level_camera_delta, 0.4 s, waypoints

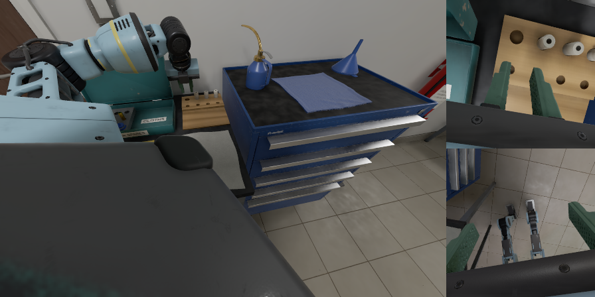R 368 49 40, 1 100 1, 58 0 -81, 110. L -150 301 592, -7 92 38, 98 0 19, 25. Base. Head 54 49. Camera 395, 0 75 66, 100 0 0

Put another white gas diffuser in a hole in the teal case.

R500500500 L524518555500500500500 B500500500
